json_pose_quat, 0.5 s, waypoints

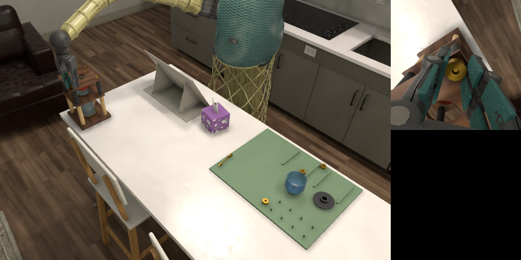R 910 -582 289, 0 0 -100, 28 -96 0, 26. Base. Camera 1917 542 1250, -67 -30 -67, -42 91 1
{"arm": {"position": [0.910, -0.582, 0.289], "rotation": [0.000, 0.990, 0.141, 0.001], "gripper": 0.026}, "base": [0.000, 0.000, 0.000]}

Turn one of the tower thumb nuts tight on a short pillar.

{"arm": {"position": [0.909, -0.582, 0.290], "rotation": [-0.001, 0.926, 0.377, 0.002], "gripper": 0.035}}
